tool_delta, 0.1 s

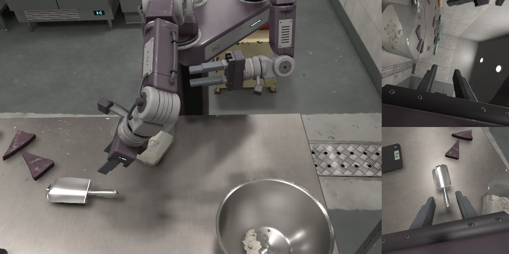R -234 647 499, -58 80 15, 12 -10 99, 46. L -20 619 771, -99 -1 -16, 1 -100 0, 36. Camera 842, -3 73 68, 100 5 0

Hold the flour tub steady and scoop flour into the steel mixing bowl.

done
